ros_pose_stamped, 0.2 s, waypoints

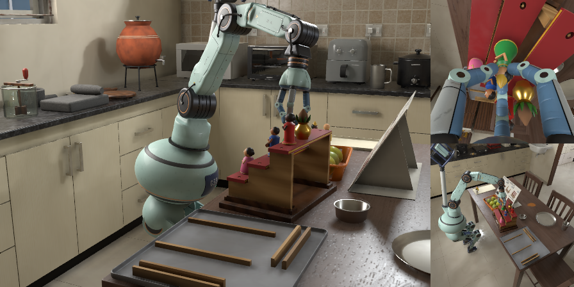R 409 -362 978, -6 -24 -97, 91 -41 4, 18, tips 0 -15 146, 14 9 146, -17 10 146. Base. Camera 709 -1805 1261, -34 91 -24, 94 34 -1
pose: {position: {x: 0.4095, y: -0.3622, z: 0.9775}, orientation: {x: 0.834, y: 0.537, z: -0.093, w: 0.085}}
gripper: {position: 0.0180}
thumb: {thumb_x: 0.0000, thumb_y: -0.0152, thumb_z: 0.1465}
index: {index_x: 0.0142, index_y: 0.0089, index_z: 0.1459}
middle: {middle_x: -0.0166, middle_y: 0.0095, middle_z: 0.1465}
base: {forward: 0.0000, left: 0.0000, turn_left: 0.000}

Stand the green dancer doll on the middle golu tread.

pose: {position: {x: 0.4090, y: -0.3679, z: 0.9731}, orientation: {x: 0.837, y: 0.532, z: -0.096, w: 0.087}}
gripper: {position: 0.0030}
thumb: {thumb_x: 0.0000, thumb_y: -0.0070, thumb_z: 0.1427}
index: {index_x: 0.0049, index_y: 0.0042, index_z: 0.1411}
middle: {middle_x: -0.0059, middle_y: 0.0020, middle_z: 0.1412}
base: {forward: 0.0000, left: -0.0001, turn_left: 0.000}
